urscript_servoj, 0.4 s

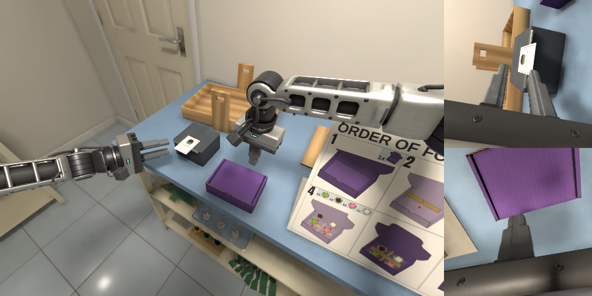R joints 85 17 -96 81 -94 82 92, 478 -40 113, 0 0 -100, 46 89 0, 0. L joints 52 66 -88 91 22 28 -48, 507 223 106, 61 -77 -21, -13 16 -98, 26. Torso joints 477. Base. Camera 121 9 512, 70 8 -71, 11 -99 0
servoj([1.4887, 0.2943, -1.6826, 1.4219, -1.6333, 1.4267, 1.6117]) # right
rq_move(255) # right
servoj([0.9144, 1.1515, -1.5351, 1.5868, 0.3797, 0.4896, -0.8300]) # left
rq_move(194) # left
set_torso([0.477])
set_base([0.000, 0.000, 0.0000])

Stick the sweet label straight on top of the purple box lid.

servoj([0.8754, 1.0326, -1.5133, 1.4786, 0.3888, 0.4848, -0.8643]) # left
set_base([0.000, 0.000, 0.0004])
